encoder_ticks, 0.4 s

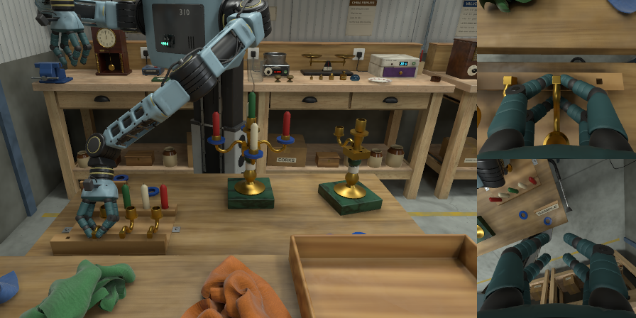R joints 95 70 -71 134 -72 105 -32, 333 -230 422, 0 0 -100, 15 -99 0, 19, tips 18 -18 131, 19 18 131, -19 18 131, -19 -17 131. L joints 65 -4 -119 52 -136 63 25, 558 50 48, 50 29 -82, 50 -87 0, 5, tips 18 11 130, 19 -11 131, -19 -3 128, -19 4 127. Torso joints 808. Base. Camera 1000 696 574, -80 -44 -42, -48 88 1
3126,2845,1237,3569,1225,3246,1679,19,18,-18,131,19,18,131,-19,18,131,-19,-17,131,2788,2005,694,2634,505,2766,2333,5,18,11,130,19,-11,131,-19,-3,128,-19,4,127,808,0,0,2048

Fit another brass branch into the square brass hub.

3126,2847,1238,3572,1226,3246,1679,19,18,-18,131,19,18,131,-19,18,131,-19,-17,131,2822,2031,703,2704,512,2797,2344,0,18,-12,117,19,24,106,-19,20,112,-19,-19,112,808,0,0,2048
